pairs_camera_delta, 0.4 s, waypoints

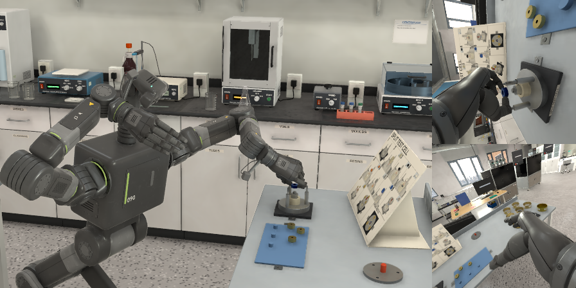R -107 -15 1569, 78 50 38, 35 16 -93, 96, tips 15 -12 123, 21 106 124, 4 106 125, -13 107 122, -28 104 102. L 276 144 2038, 43 55 72, -77 -19 61, 10, tips 17 -29 106, 18 -64 107, 7 -44 68, -10 -41 60, -21 -40 55. Base. Camera 819, 1 -96 -29

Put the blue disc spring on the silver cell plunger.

R: position x=+0 y=+0 z=-1 | L: position x=+0 y=+21 z=+6 rotation rx=-0.1 ry=+0.0 rz=+0.0 grip=-2 thumb thumb_x=+0 thumb_y=-1 thumb_z=-1 index index_x=+0 index_y=+2 index_z=-1 middle middle_x=+0 middle_y=+0 middle_z=+0 ring ring_x=+0 ring_y=+0 ring_z=+0 little little_x=+0 little_y=+1 little_z=+0
